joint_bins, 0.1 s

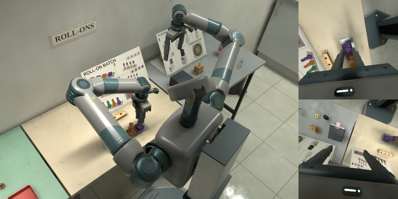R joints 133 75 -106 110 -71 110 -143, 454 -484 1117, 0 -1 -100, 0 100 -1, 128. L joints 105 -4 -105 113 -82 69 5, 391 -127 886, 0 0 -100, -95 31 0, 32. Torso joints 645. Base. Camera -239 694 2137, 40 -56 -72, -78 -63 6

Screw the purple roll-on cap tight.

128 128 128 128 128 128 128 255 130 128 126 128 128 124 171 65 128 128 128 128
